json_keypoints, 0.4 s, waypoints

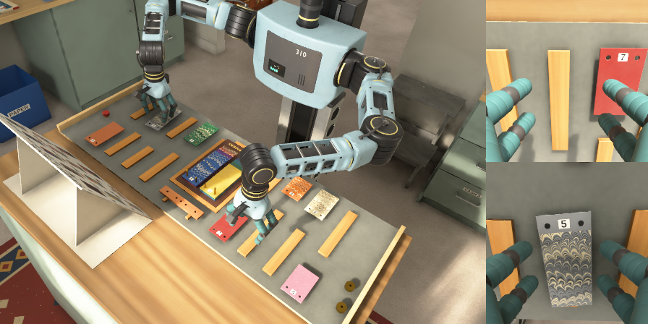R 403 -304 57, 0 0 -100, 5 -100 0, 59, tips 19 -38 131, 19 37 131, -19 37 131, -19 -37 131. L 578 217 82, 0 0 -100, 1 -100 0, 63, tips 19 40 131, 19 -39 131, -19 -39 131, -19 39 131. Base. Camera 1044 507 862, -57 -40 -71, -63 78 6
{"right": {"points": [402.8, -303.9, 177.5, 400.6, -264.4, 57.4, 404.6, -343.6, 57.5], "thumb": [18.6, -38.5, 131.1], "index": [18.6, 37.0, 131.0], "middle": [-18.6, 37.1, 131.1], "ring": [-18.6, -36.7, 130.7]}, "left": {"points": [578.0, 217.0, 202.4, 577.8, 175.3, 82.5, 577.4, 258.0, 82.3], "thumb": [18.5, 39.7, 130.9], "index": [18.6, -39.3, 131.2], "middle": [-18.6, -39.4, 131.2], "ring": [-18.6, 39.5, 131.1]}, "base": [0.0, 0.0, 0.000]}

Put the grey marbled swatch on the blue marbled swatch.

{"right": {"points": [407.1, -303.0, 179.3, 404.2, -261.0, 59.3, 409.6, -345.1, 59.3], "thumb": [18.2, -40.2, 131.1], "index": [18.6, 40.2, 131.0], "middle": [-18.6, 39.6, 131.1], "ring": [-18.6, -40.1, 130.7]}, "left": {"points": [578.0, 216.8, 202.6, 577.8, 174.8, 82.7, 577.3, 258.1, 82.5], "thumb": [18.5, 39.9, 130.9], "index": [18.6, -39.7, 131.2], "middle": [-18.6, -39.7, 131.2], "ring": [-18.6, 39.8, 131.1]}, "base": [-0.1, 0.0, 0.000]}
